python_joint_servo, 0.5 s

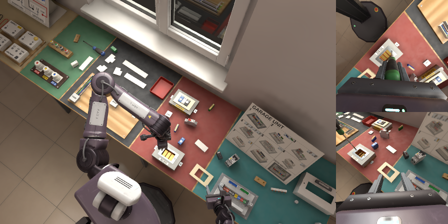R joints 63 87 -90 130 -26 -3 -114, 418 -177 167, 41 58 -70, 82 -58 0, 50. L joints 112 44 -117 127 -72 6 135, 372 161 196, 0 0 -100, 57 82 0, 29. Torso joints 806. Base. Camera 146 -132 1508, 26 28 -92, 75 -66 1
right.servo_j([1.095, 1.512, -1.574, 2.264, -0.450, -0.049, -1.982])
right.gripper.move(0.050)
left.servo_j([1.959, 0.773, -2.035, 2.213, -1.261, 0.109, 2.353])
left.gripper.move(0.029)
torso.move(0.806)
base.move(0.000, 0.000, 0.000)

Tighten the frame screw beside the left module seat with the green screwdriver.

right.servo_j([1.096, 1.510, -1.573, 2.263, -0.452, -0.049, -1.982])
left.servo_j([1.943, 0.774, -2.040, 2.206, -1.253, 0.096, 2.357])
left.gripper.move(0.000)
